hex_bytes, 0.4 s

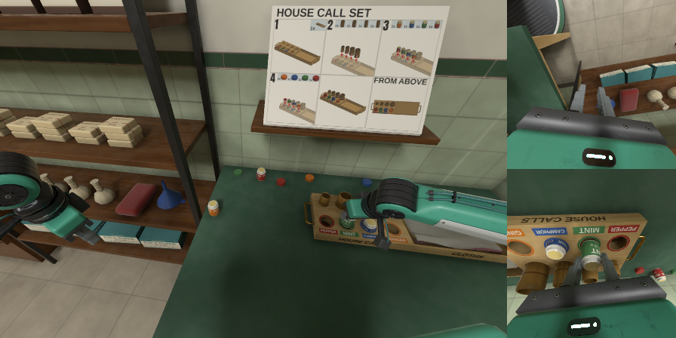R 311 513 377, -2 90 43, -100 0 -4, 37. L -389 416 249, -1 99 13, -88 -7 47, 24. Base. Head -8 40. Camera 1415, 0 64 76, 100 0 0

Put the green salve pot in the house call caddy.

82C7FC862800800800AF8800800800800800800C8A800800800800800
